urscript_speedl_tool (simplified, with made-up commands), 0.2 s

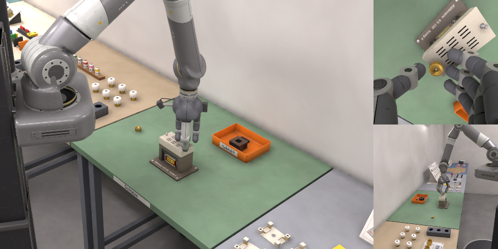R 40 990 1522, 0 100 0, 8 0 100, 33, tips 0 -29 176, 30 27 178, 0 27 178, -30 27 178. Base. Camera 1123, 2 52 85, 100 -4 0

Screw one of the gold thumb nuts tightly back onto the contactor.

speedl(in_tool([-0.005, 0.002, -0.001, 0.00, 0.00, -2.27]), a=5)
rq_move(200)
set_thumb([0.000, 0.000, 0.000])
set_index([0.000, 0.000, 0.000])
set_middle([0.000, 0.000, 0.000])
set_ring([0.000, 0.000, 0.000])
set_base([0.000, 0.000, 0.00])
